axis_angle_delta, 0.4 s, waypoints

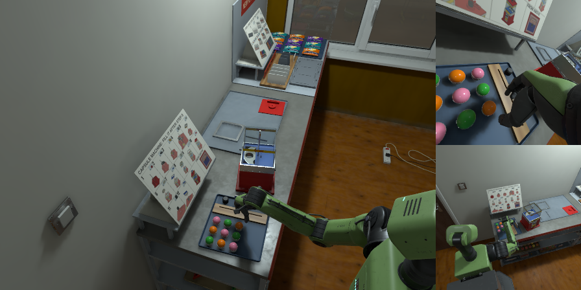R 521 -351 71, -12 8 -99, 65 -75 -14, 46, tips 15 16 124, 24 77 125, 6 78 126, -10 40 66. Base. Camera 335 425 1210, 26 -69 -67, -94 -34 -2

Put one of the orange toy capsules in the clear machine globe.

position: 1.1 3.0 -4.3; rotation: 0.67 -0.71 -0.22 7.0; gripper: 4.6; thumb: 0.0 0.0 0.0; index: 0.0 0.0 0.0; middle: 0.0 0.0 0.0; ring: 0.0 0.1 0.0
base: 0.0 0.0 -0.1
